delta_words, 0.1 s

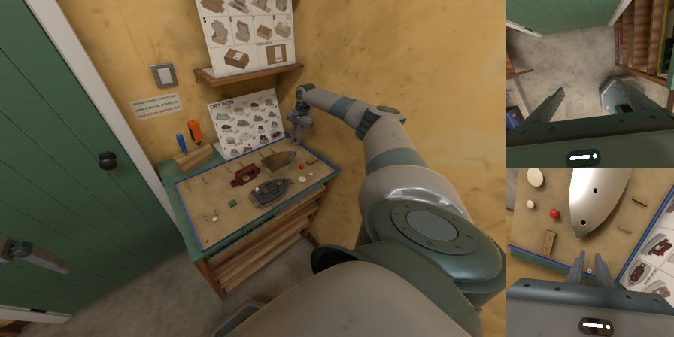R 230 539 752, -1 100 -1, -74 0 67, 25. L -533 478 89, 0 100 0, 83 0 56, 128. Base. Head -34 44. Camera 621, 0 70 71, 100 0 0

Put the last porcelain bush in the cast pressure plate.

R right 32 down 4 away 48 cw 13 tipright 1 L right 0 B500500500
